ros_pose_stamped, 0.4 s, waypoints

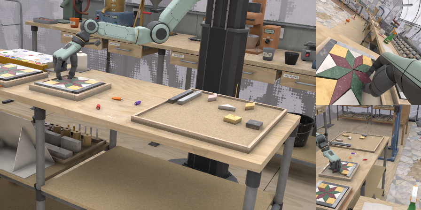R 749 -246 39, 4 -1 -100, 99 -11 4, 13, tips 19 33 149, 20 78 150, 8 53 82, -13 50 73. Base. Camera 1836 1290 535, -71 -63 -31, -68 73 8
pose: {position: {x: 0.7487, y: -0.2462, z: 0.0392}, orientation: {x: 0.745, y: 0.667, z: 0.010, w: 0.017}}
gripper: {position: 0.0131}
thumb: {thumb_x: 0.0195, thumb_y: 0.0331, thumb_z: 0.1485}
index: {index_x: 0.0205, index_y: 0.0780, index_z: 0.1497}
middle: {middle_x: 0.0081, middle_y: 0.0526, middle_z: 0.0819}
ring: {ring_x: -0.0134, ring_y: 0.0497, ring_z: 0.0727}
base: {forward: 0.0000, left: 0.0000, turn_left: 0.000}

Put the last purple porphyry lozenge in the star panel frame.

pose: {position: {x: 0.7485, y: -0.2462, z: 0.0392}, orientation: {x: 0.745, y: 0.667, z: 0.011, w: 0.017}}
gripper: {position: 0.0143}
thumb: {thumb_x: 0.0194, thumb_y: 0.0322, thumb_z: 0.1487}
index: {index_x: 0.0203, index_y: 0.0794, index_z: 0.1498}
middle: {middle_x: 0.0080, middle_y: 0.0525, middle_z: 0.0825}
ring: {ring_x: -0.0134, ring_y: 0.0497, ring_z: 0.0737}
base: {forward: 0.0000, left: 0.0000, turn_left: -0.001}
